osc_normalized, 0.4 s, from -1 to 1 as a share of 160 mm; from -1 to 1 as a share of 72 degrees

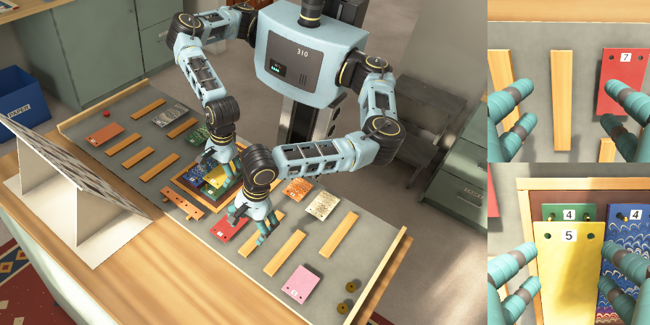R 485 38 71, 0 0 -100, 1 -100 0, 53, tips 19 -34 131, 19 35 131, -19 35 131, -19 -34 131. L 577 218 82, 0 0 -100, 1 -100 0, 63, tips 19 40 131, 19 -39 131, -19 -39 131, -19 39 131. Base. Camera 1044 506 862, -57 -40 -71, -63 78 6

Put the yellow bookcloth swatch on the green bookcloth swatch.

[0.033, 0.000, -0.039, 0.000, 0.000, 0.000, 0.31, 0.000, 0.000, 0.000, 0.000, 0.000, 0.000, 0.000, 0.000, 0.000, 0.000, 0.000, 0.000, 0.000, 0.000, 0.000, 0.000, 0.000, 0.000, -0.13, 0.000, 0.000, 0.000, 0.000, 0.000, 0.000, 0.000, 0.000, 0.000, 0.000, 0.000, 0.000, 0.000, 0.000, 0.000]
